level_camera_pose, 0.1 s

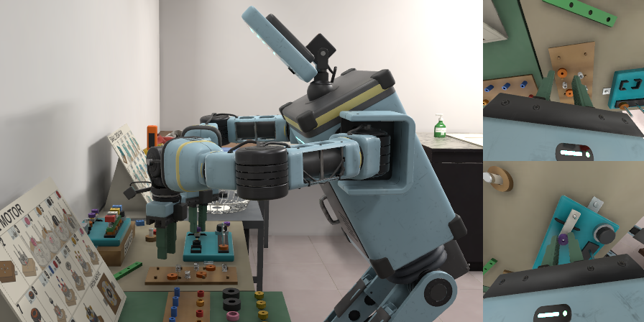R -114 447 1570, -1 100 0, 75 1 66, 18. L -165 425 1293, 0 100 -1, 31 1 95, 35. Base. Camera 1297, 0 16 99, 100 -2 0
R472612642499600500575501566018 L459606573500600499531501595035 B500500500

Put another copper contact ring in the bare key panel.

R472612643499600500594501534012
